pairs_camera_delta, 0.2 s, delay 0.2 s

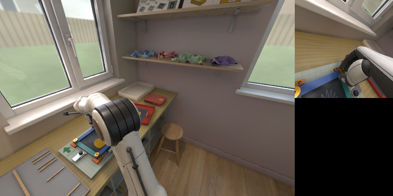R -389 201 846, -1 88 48, -22 -47 85, 16, tips 21 48 176, 33 85 178, 9 85 178, -14 60 80, -31 59 72. Base. Camera 1452, 0 -87 -49

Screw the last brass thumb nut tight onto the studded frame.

position x=-1 y=-1 z=+0 rotation rx=+0.1 ry=+32.0 rz=+16.8 grip=-15 thumb thumb_x=+2 thumb_y=+15 thumb_z=-4 index index_x=-1 index_y=-8 index_z=-3 middle middle_x=+0 middle_y=-6 middle_z=-3 ring ring_x=+0 ring_y=+0 ring_z=+0 little little_x=+1 little_y=+0 little_z=+0 | base forward=+0 left=+0 turn_left=+0.0
